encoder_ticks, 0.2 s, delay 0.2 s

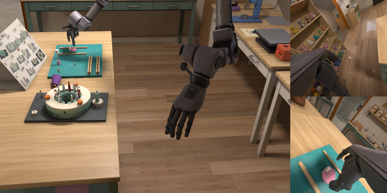R joints -36 49 59 21 -46 119, 46 -777 84, 0 0 -100, -42 -91 0, 44, tips 15 6 124, 24 87 125, 5 44 74, -11 40 66, -27 37 59. L joints 24 25 91 24 -78 0, 592 424 327, 0 0 -100, -100 0 0, 96, tips 15 12 123, 26 -105 124, 5 -106 125, -16 -106 122, -40 -102 103. Torso joints 787. Base. Camera 1295 816 947, -66 -51 -55, -62 78 3
1642,2610,2722,2282,1529,3407,44,15,6,124,24,87,125,5,44,74,-11,40,66,-27,37,59,2324,2328,3082,2327,1161,2052,96,15,12,123,26,-105,124,5,-106,125,-16,-106,122,-40,-102,103,787,0,0,2048

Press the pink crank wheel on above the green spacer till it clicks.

1768,2540,2568,2219,1592,3327,44,15,6,124,24,87,125,5,44,74,-12,40,65,-27,37,59,2323,2328,3082,2327,1161,2052,96,15,12,123,26,-105,124,5,-106,125,-16,-106,122,-40,-102,103,787,0,0,2048
